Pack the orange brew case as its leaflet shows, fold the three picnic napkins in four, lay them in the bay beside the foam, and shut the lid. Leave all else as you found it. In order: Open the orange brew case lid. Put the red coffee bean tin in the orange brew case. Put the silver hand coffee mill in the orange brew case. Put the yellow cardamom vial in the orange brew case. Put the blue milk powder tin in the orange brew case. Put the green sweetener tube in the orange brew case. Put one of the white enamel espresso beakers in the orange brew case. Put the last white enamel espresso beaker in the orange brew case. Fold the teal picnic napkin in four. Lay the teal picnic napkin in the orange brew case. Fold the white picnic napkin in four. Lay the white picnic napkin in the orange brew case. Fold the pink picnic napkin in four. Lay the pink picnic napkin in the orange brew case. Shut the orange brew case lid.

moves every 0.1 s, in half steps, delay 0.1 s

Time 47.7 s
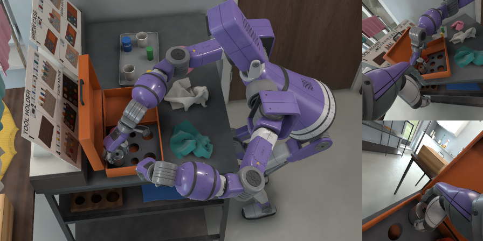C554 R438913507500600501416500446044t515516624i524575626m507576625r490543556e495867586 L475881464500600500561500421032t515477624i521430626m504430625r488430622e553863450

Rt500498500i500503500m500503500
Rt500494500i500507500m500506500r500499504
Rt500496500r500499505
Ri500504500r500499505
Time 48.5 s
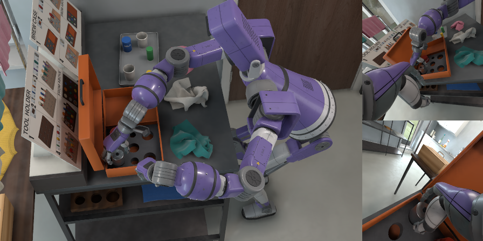C554 R438913507500600501416500446056t515511624i524582625m507583625r490541565e495867586 L475881464500600500561500421032t515477624i521430626m504430625r488430622e553863450

hold
R500480500r500500501
R500458503
R503440506
R506436514t500503500i500497500m500497500
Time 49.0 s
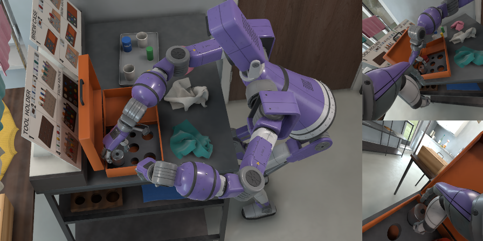C554 R438908508500600500416500446056t515511624i524582625m507583625r490541566e495863587 L475881464500600500561500421032t515477624i521430626m504430625r488430622e553863450

R512450534500502500500t500505500i500495500m500495500
R517468555t500505500i500495500
R519480564499502499500t500505500i500495500m500495500
R519484567500502497500t500504500i500495500m500495500
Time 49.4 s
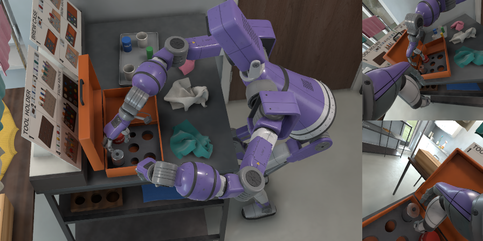C554 R440899516499600500415499447047t515515624i524578625m507578625r490541566e492858600 L475881464500600500561500421032t515477624i521430626m504430625r488430622e553863450

R518490572500504497500t500504500
R518496577t500502500i500498500m500499500
R520502581501504499500t500507499i500496499m500497499r500500498
R518504580501504499500t500501500i500499500m500499500r500499500
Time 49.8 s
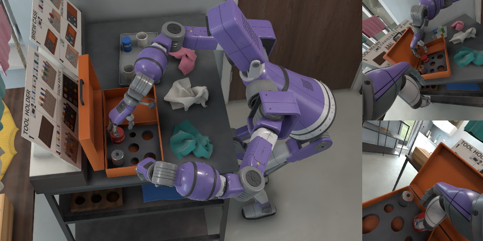C554 R444897531500600500414499449039t515519624i524573625m507574625r490541566e489856617 L475881464500600500561500421032t515477624i521430626m504430625r488430622e553863450

R518504580501504499500i500501500
R517504582500504500500r500500501
R517504582499504499500i500501500m500501500
R517504582500504497500
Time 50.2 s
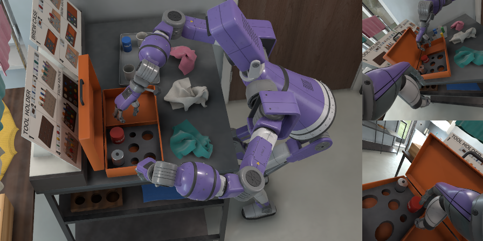C554 R448897547499600500413499451037t515521624i524573625m507573625r490540566e491857634 L475881464500600500561500421032t515477624i521430626m504430625r488430622e553863450

R518502580501504499500
R518502580501504499500
R518502580501504499500
R518504580
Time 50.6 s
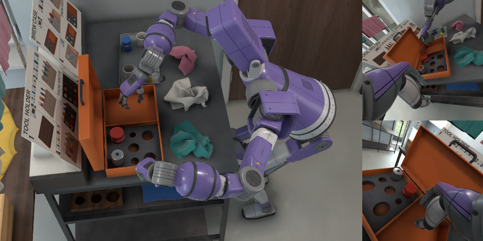C554 R452898564499600500411499454038t515520624i524573625m507574625r490540566e496858650 L475881464500600500561500421032t515477624i521430626m504430625r488430622e553863450

R517504582501504499500
R517502579
R517502579500504500500
R517502579500504500500e546506565
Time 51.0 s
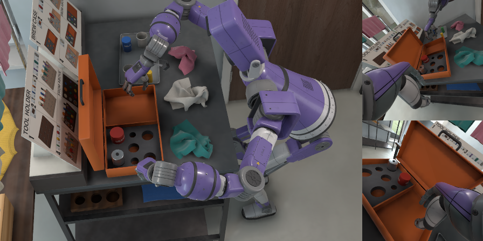C554 R455898581500600500410500456038t515520624i524573625m507574625r490540566e504860664 L475881464500600500561500421032t515477624i521430626m504430625r488430622e553863450

R517504579501504499500e549506562
R518502577501504499500e551508556
R518502580e557512556
R517504579500504500500e558512552
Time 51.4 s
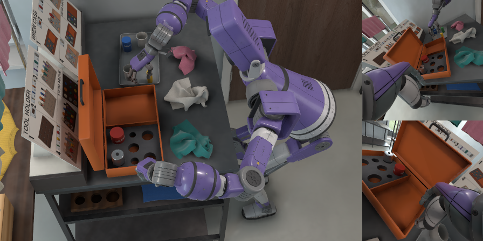C554 R459899597500600500409500459038t515520624i524573625m507574625r490540566e515862677 L475881464500600500561500421032t515477624i521430626m504430625r488430622e553863450

R515518566
R513530553501502499500
R511538546501502499500
R510540542
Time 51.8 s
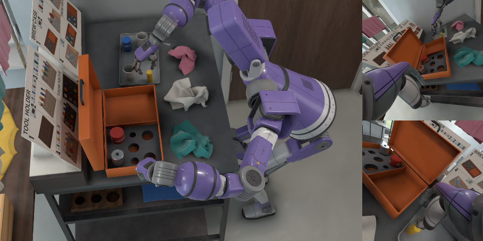C554 R462904612500600500408500461038t515520624i524573625m507574625r490540566e524866685 L475881464500600500561500421032t515477624i521430626m504430625r488430622e553863450

R507546528500502500500
R503548511
R501538501
R500524500
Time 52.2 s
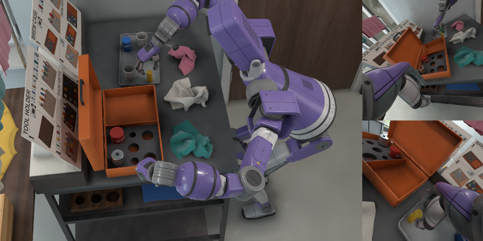C554 R463912615500600500408500462038t515520624i524573625m507574625r490540566e528869687 L475881464500600500561500421032t515477624i521430626m504430625r488430622e553863450

R500512500
hold
hold
Rt500503500i500498500m500498500
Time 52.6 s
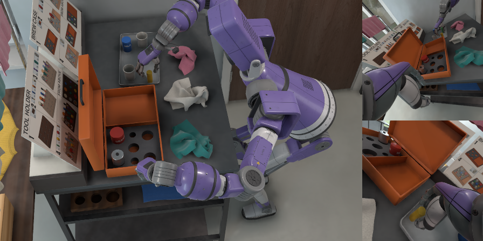C554 R463915615500600500408500462038t515520624i524573625m507574625r490540566e528870687 L475881464500600500561500421032t515477624i521430626m504430625r488430622e553863450

Rt500505500i500495500m500495500
Rt500505500
Rt500505500i500495500m500495500
Rt500504500i500495500m500495500
Rt500504500i500495500m500495500
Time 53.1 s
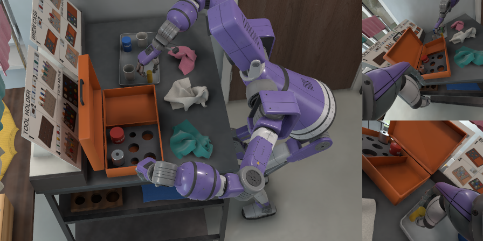C554 R463915615500600500408500462026t515526624i524568625m507568625r490540566e528870687 L475881464500600500561500421032t515477624i521430626m504430625r488430622e553863450

Rt500504500i500495500m500495500
Rt500504500i500495500m500495500
Rt500499500i500495500m500498500
Rt500505498i500498499m500499499
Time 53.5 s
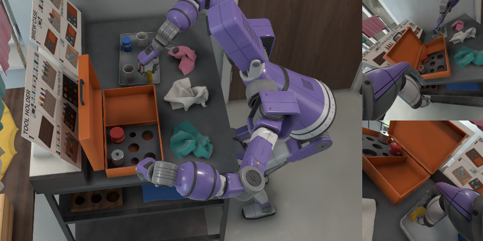C554 R463915615500600500408500462019t515528625i524563626m507563626r490540566e528870687 L475881464500600500561500421032t515477624i521430626m504430625r488430622e553863450

Rt501512496i499497498m499497498r500500497
Rt502517495i499496498m499495498
Rt501514496i499494498m499494498r500500497
Rr500500497
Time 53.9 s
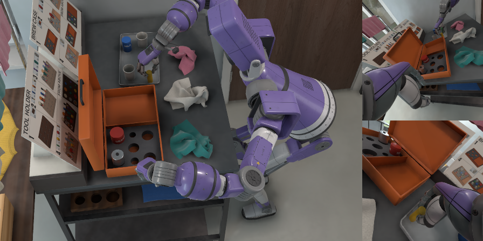C554 R463915615500600500408500462017t515531624i524563625m506563625r490540563e528870687 L475881464500600500561500421032t515477624i521430626m504430625r488430622e553863450

Rt501512497i499493498m500493497
Rr500500497
Rr500501497
hold
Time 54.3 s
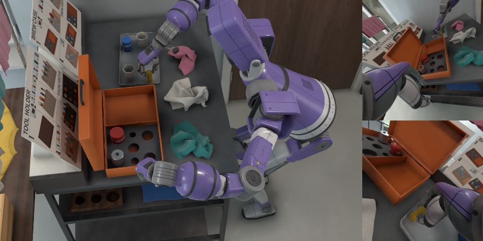C554 R463915615500600500408500462017t515530624i524563625m506563625r490541560e528870687 L475881464500600500561500421032t515477624i521430626m504430625r488430622e553863450

Rm500494498r500501497
R500498500
R500486500
R500468500r500501499
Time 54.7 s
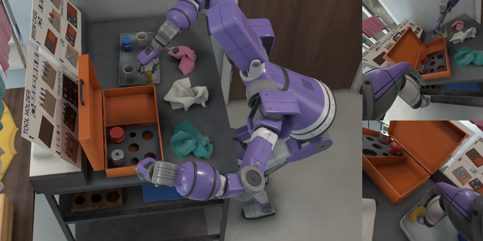C554 R463914615500600500408500462017t515530624i524563625m506563625r490542557e528870687 L475881464500600500561500421032t515477624i521430626m504430625r488430622e553863450

R500444500
R499428499
R497432489500498500500
R495442473500494500500e475472482 Le499500501
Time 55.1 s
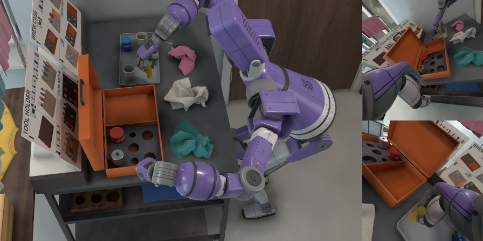C554 R463903615500600500408500462017t515530624i524563625m506563625r490543556e527866686 L475881464500600500561500421032t515477624i521430626m504430625r488430622e553863450

R491458451500490500500
R488470434500488500500
R486484424501486499500
R485494423500484500500
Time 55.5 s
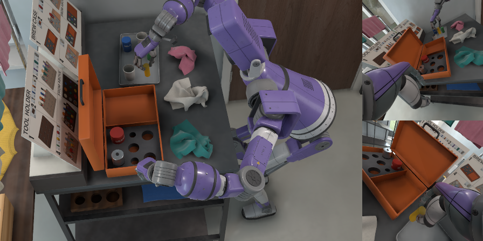C554 R461895604500600500411500455017t515530624i524563625m506563625r490543556e517862679 L475881464500600500561500421032t515477624i521430626m504430625r488430622e553863450

R485498420500482500500
R486500421499482501500e453486451 Le499500501
R486500421499484501500
R486500424500484500500
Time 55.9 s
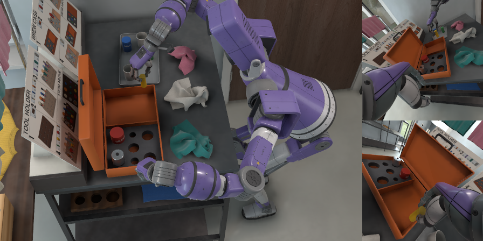C554 R458894588500600500417500444017t515531624i524563625m506563625r490543556e507859668 L475881464500600500561499421032t515477624i521430626m504430625r488430622e553863450

R486500421500482500500
R486500421499482501500
R486500424499484501500
R486500421500484500500
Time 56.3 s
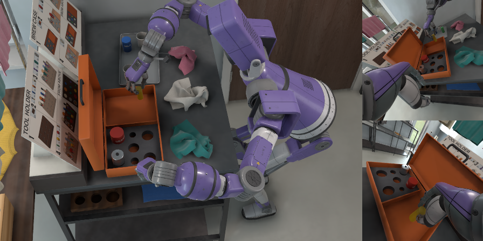C554 R455894571500600500425500434017t515531624i524563625m506563625r490543556e498859655 L475881464500600500561499421032t515477624i521430626m504430625r488430622e553863450

R486500421500484500500e471492437
R486500421499484501500
R486500421499482501500
R485502423499484501500
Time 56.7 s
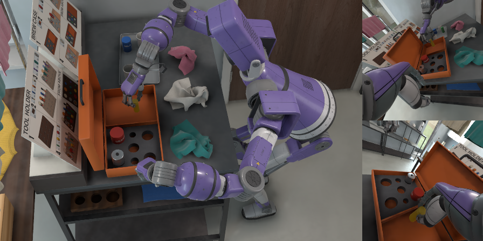C554 R452894555500600500433500426017t515531624i524563625m506563625r490543556e493858641 L475881464500600500561500421032t515477624i521430626m504430625r488430622e553864450

R486514427500488500500
R488528434500490500500
R491542454499486501500
R495548473499482501500
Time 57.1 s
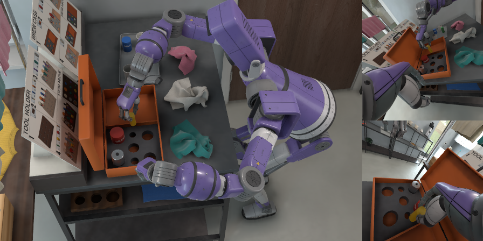C554 R450898541500600501440501420017t515531624i524563625m506563625r490543556e489861629 L475881464500600500561500421032t515477624i521430626m504430625r488430622e553864450

R497542492499484501500
R500532497499488501500
R500516500
R500506500
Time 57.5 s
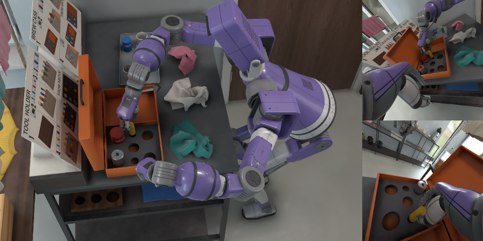C554 R449906539499600500449500414017t515530624i524563625m506563625r490543556e489866629 L475881464500600500561500421032t515477624i521430626m504430625r488430622e553864450

hold
hold
R501506501499498499500
R500512503
R500514503
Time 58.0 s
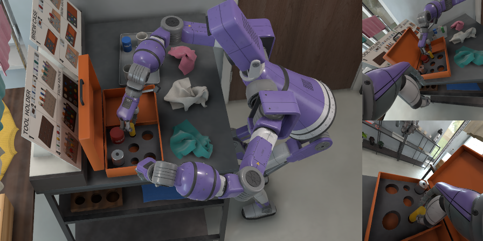C554 R449907539500600499450499414017t515530624i524563625m506563625r490543556e489867629 L475881464500600500561500421032t515477624i521430626m504430625r488430622e553864450

R500512503
R500510500
R500510500
hold
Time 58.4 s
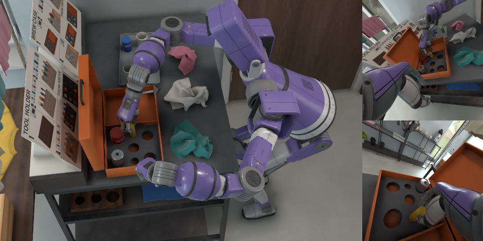C554 R449909539500600499450499414017t515530624i524563625m506563625r490543556e489868629 L475881464500600500561500421032t515477624i521430626m504430625r488430622e553864450

hold
R500500500
hold
R500502500
R500508500500498500500
R500514500500496500500
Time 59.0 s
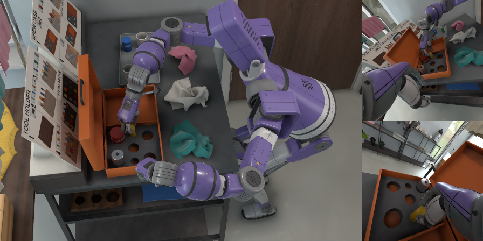C554 R449910539500600499450499414017t515530624i524563625m506563625r490543556e489868630 L475881464500600500561500421032t515477624i521430626m504430625r488430622e553864450

R500516500500494500500
R500516500500494500500
R500514500500496500500
R500512500
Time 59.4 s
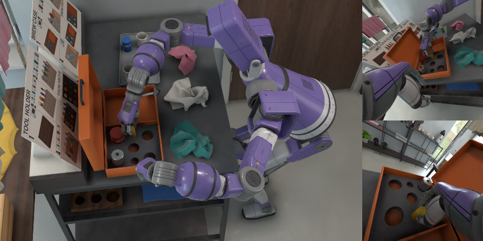C554 R449913539500600499453499412017t515530624i524563625m506563625r490543556e489870630 L475881464500600500561500421032t515477624i521430626m504430625r488430622e553864450

R500508500
hold
hold
R500504500500498500500t500506499i499496499m500497499
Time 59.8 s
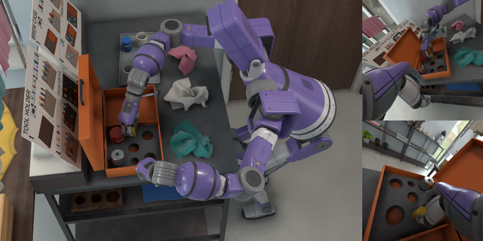C554 R449914539500600499453499412017t515530624i524562625m506563625r490543556e489871630 L476880464500600500561500421032t515477624i521430626m504430625r488430622e553864450

Rt500501500i500500501m500500501
R499504501500500500500t500499500i500501500m500501500
Rt500499500i500502500m500502500
R500502500t500498499i500503499m500502499
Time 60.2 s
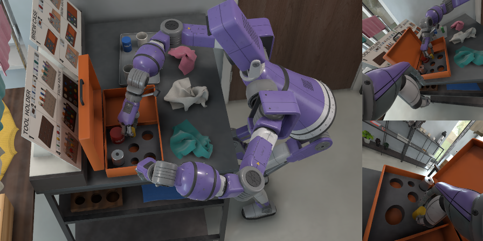C554 R449915539500600499454499411020t515528624i524564625m506564625r490543556e489871630 L475881464500600500561500421032t515477624i521430626m504430625r488430622e553864450

Rt500498500i500503500m500503500
Rt500497500i500504500m500504500
Rr500499503
Rt500498500r500498506
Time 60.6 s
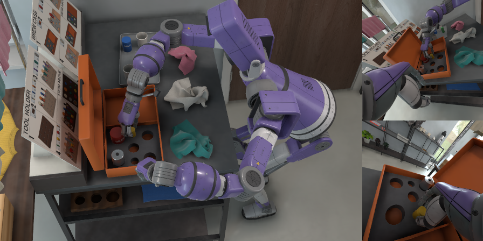C554 R449915539500600499454499411027t515526624i524568625m506568625r490542557e489871630 L475881464500600500561500421032t515477624i521430626m504430625r488430622e553864450

Ri500501500m500501500r500498507
Ri500501500r500499506
hold
Rr500500502
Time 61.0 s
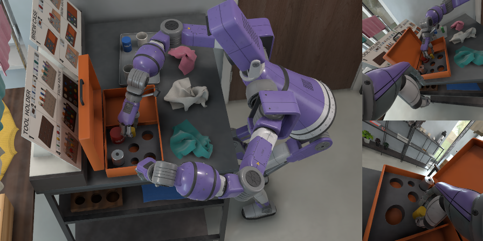C554 R449915539500600499454499411029t515525624i524569625m506569625r490540565e489871630 L475881464500600500561500421032t515477624i521430626m504430625r488430622e553864450

hold
Rr500500501
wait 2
R500482500
R500462500500502500500
R500454500500508500500
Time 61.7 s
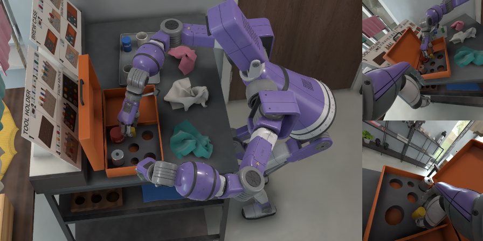C554 R449911539500600499453499412029t515525624i524569625m506569625r490540566e489869630 L475881464500600500561500421032t515477624i521430626m504430625r488430622e553864450

R500462503501516499500e501468499
R502464504501522499500e503464500 Le503494500
R500466508501522499500t500496500i500503500m500503500
R495468528500520500500t500491500i500509500m500509500
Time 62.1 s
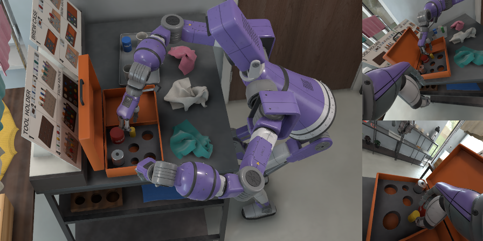C554 R449903540500600500442500418030t515524624i524570625m506570625r490540566e489863630 L475880464500600500561500421032t515477624i521430626m504430625r488430622e553863450

R492476553501520501500t500488500i500512500m500512500
R489478564500520500500
R491482565500520500500
R490488573500520500500
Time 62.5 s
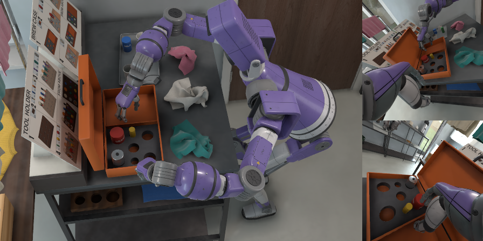C554 R447899552500600500431500428053t515513624i524581625m506581625r490540566e492860639 L475881464500600500561500421032t515477624i521430626m504430625r488430622e553863450

R491496577500520500500
R490500584501522499500
R490502581501522499500
R491502580500522500500
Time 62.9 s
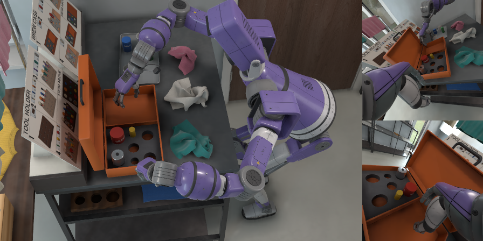C554 R445898568500600500421500439054t515512624i524582625m506582625r490540566e496860651 L475881464500600500561500421032t515477624i521430626m504430625r488430622e553863450

R493502581500520500500e529498554
R491502582501520499500e530494550
R490500581501522499500
R490500581500522500500
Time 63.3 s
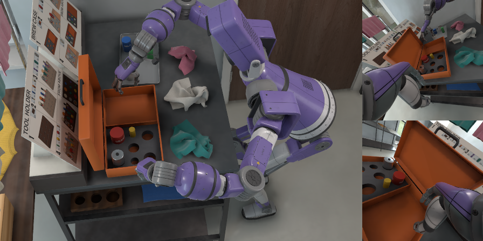C554 R444898585500600500412500452054t515512624i524582625m506582625r490540566e502860662 L475881464500600500561500421032t515477624i521430626m504430625r488430622e553863450

R491500582500522500500
R493502581501522499500
R491502580501522499500
R491500580500520500500
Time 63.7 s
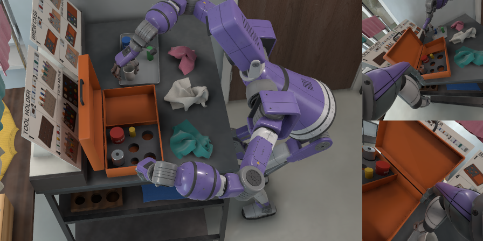C554 R442899602500600500406500467054t515512624i524582625m506582625r490540566e509862671 L475881464500600500561500421032t515477624i521430626m504430625r488430622e553863450

R491500582501522501500
R490502584501522501500
R490502581500522500500
R490502581500522500500
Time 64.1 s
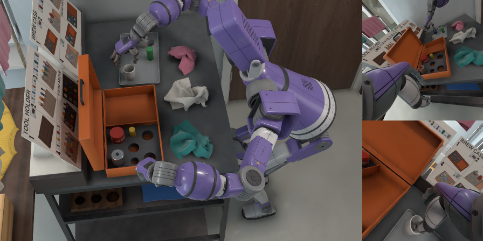C554 R440899619500600500402500482054t515512624i524582625m506582625r490540566e515864678 L475881464500600500561500421032t515477624i521430626m504430625r488430622e553863450

R490500581501522499500e529500525
R491500582501522499500e528500523
R491500582500522500500e526502522
R491502582500522500500e526506519
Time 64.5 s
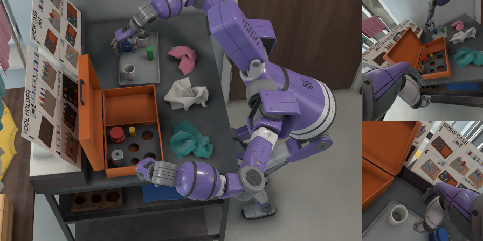C554 R438899636500600500400500498054t515512624i524582625m506582625r490540566e521864682 L476881464500600500561500421032t515477624i521430626m504430625r488430622e553863450

R491500582501522501500e523504516
R491502582501522501500e520504513
R491504580500520500500e517504511
R492516564500516500500
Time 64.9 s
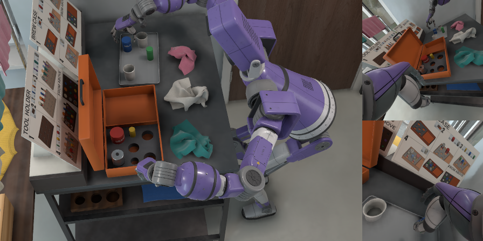C554 R436899653500600500401500513054t515512624i524582625m506582625r490540566e526865685 L475880464500600500561500421032t515477624i521430626m504430625r488430622e553863450

R493530551500512500500
R493540546500510500500
R496540540501508501500
R497546527501506501500
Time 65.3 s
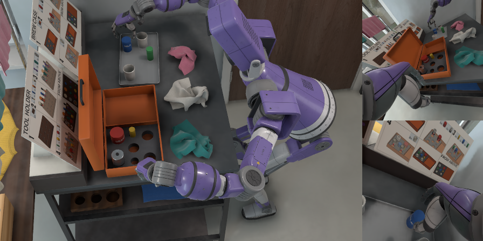C554 R435906663500600500402500520054t515512624i524582625m506582625r490540566e528867687 L475881464500600500561500421032t515477624i521430626m504430625r488430622e553863450

R499548510
R500538500
R501526499
R500512500
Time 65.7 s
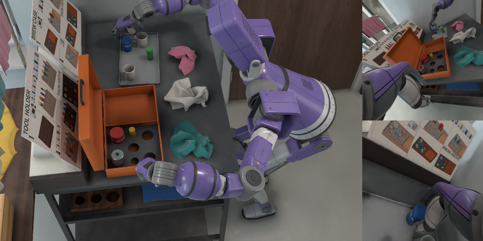C554 R434914664500600500402500521054t515512624i524582625m506582625r490540566e529870687 L475881464500600500561500421032t515477624i521430626m504430625r488430622e553863450

hold
R500500500
Rt500504500i500497500m500497500
Rt500506500i500495500m500495500
Rt500506500i500495500
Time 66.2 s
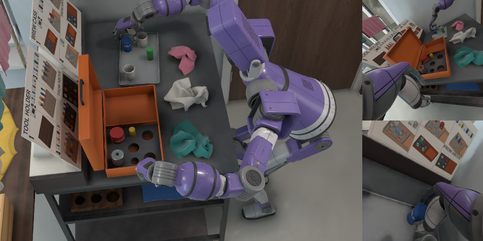C554 R434915664499600500402500521049t515515624i524579625m506579625r490540566e529870688 L475881464500600500561500421032t515477624i521430626m504430625r488430622e553863450

Rt500505500i500495500m500495500
Ri500495500m500495500
Rt500503500i500495500m500495500
Rt500503500i500495500m500495500
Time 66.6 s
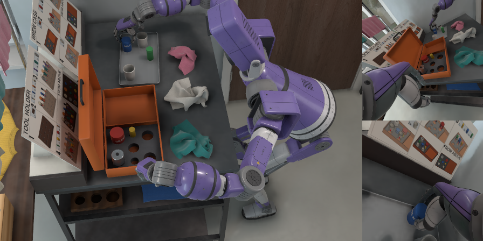C554 R434915664499600500402500521039t515519624i524573625m506573625r490540566e529870688 L475881464500600500561500421032t515477624i521430626m504430625r488430622e553863450

Rt500499500i499500500m500499500
Rt501506499i499498499m500498499r500500499
Rt501513498i499495499m500495498r500500497
Rt501518496i500492498m500493497
Rm500493498r500500497
